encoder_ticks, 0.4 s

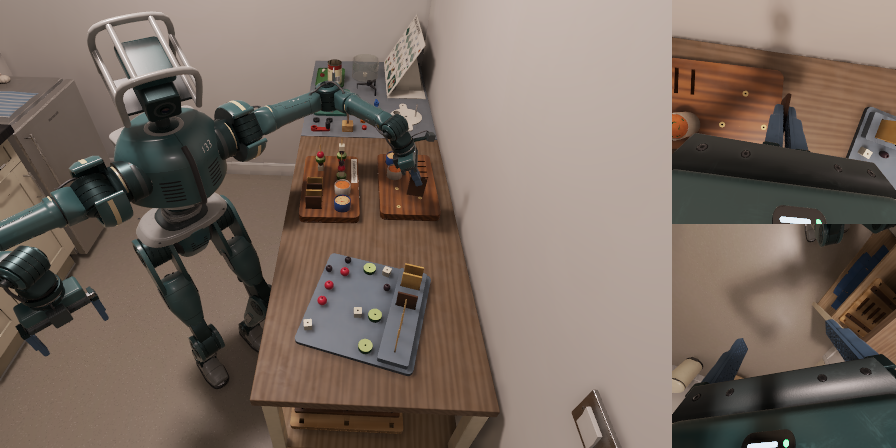R joints 146 87 -124 115 102 -109 29, 333 -417 233, 0 0 -100, 0 100 0, 110. L joints 121 84 -117 91 -106 74 45, 470 580 171, 36 27 -90, 60 -80 0, 5. Torso joints 397. Base. Camera 1053 -351 1011, -52 50 -70, 69 72 0
3708,3042,637,3360,3207,812,2380,110,3421,3008,715,3084,848,2893,2563,5,397,0,0,2048

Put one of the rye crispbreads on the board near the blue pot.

3708,3041,636,3360,3206,813,2380,110,3426,3121,768,3015,842,2917,2403,6,397,0,0,2048
